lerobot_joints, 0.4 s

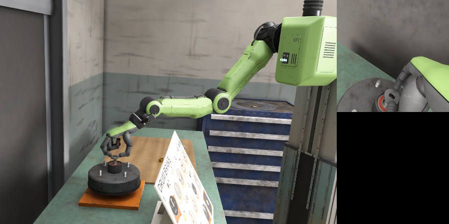R joints 35 3 58 -49 21, 709 -185 960, 16 16 -97, 95 -31 10, 13, tips 17 28 106, 18 66 109, 6 45 63, -10 43 56. Torso joints 868. Base. Camera 1046 830 1380, -46 -86 -22, -89 45 6
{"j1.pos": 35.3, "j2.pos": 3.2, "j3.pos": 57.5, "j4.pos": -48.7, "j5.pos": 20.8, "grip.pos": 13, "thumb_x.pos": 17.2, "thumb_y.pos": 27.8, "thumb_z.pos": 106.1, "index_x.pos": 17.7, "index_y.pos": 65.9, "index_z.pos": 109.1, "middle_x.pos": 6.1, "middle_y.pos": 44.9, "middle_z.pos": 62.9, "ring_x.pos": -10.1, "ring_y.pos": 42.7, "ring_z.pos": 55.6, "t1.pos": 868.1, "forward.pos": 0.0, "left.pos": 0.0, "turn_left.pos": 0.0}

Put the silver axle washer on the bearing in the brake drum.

{"j1.pos": 35.3, "j2.pos": 3.3, "j3.pos": 54.2, "j4.pos": -45.0, "j5.pos": 20.8, "grip.pos": 0, "thumb_x.pos": 17.0, "thumb_y.pos": 29.8, "thumb_z.pos": 104.2, "index_x.pos": 18.4, "index_y.pos": 59.4, "index_z.pos": 106.2, "middle_x.pos": 6.2, "middle_y.pos": 44.9, "middle_z.pos": 62.8, "ring_x.pos": -10.0, "ring_y.pos": 42.7, "ring_z.pos": 55.6, "t1.pos": 868.1, "forward.pos": 0.0, "left.pos": 0.0, "turn_left.pos": 0.0}
